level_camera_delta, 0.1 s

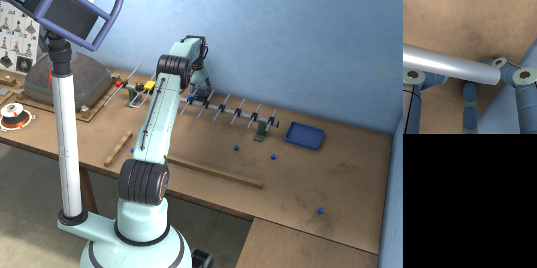R -10 1177 1530, 4 100 7, 51 -8 86, 28, tips 0 -22 147, 19 11 147, -19 11 146. Base. Camera 1915, 0 68 74, 100 0 0

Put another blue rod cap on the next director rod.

R500500500500500500494t500506499i496498500m504498500 B500500500
